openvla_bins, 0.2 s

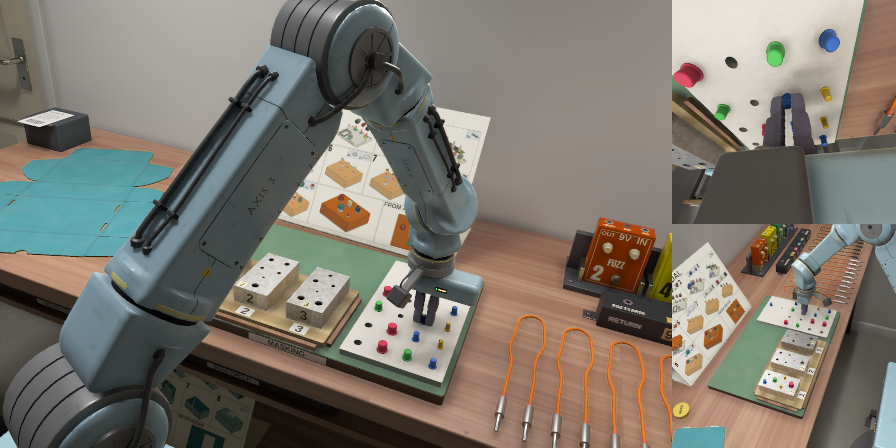R 135 142 887, -7 88 48, 91 24 -32, 8. Base. Camera 1441, 6 -88 -47

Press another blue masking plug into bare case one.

128 126 127 128 128 128 0 128 128 128
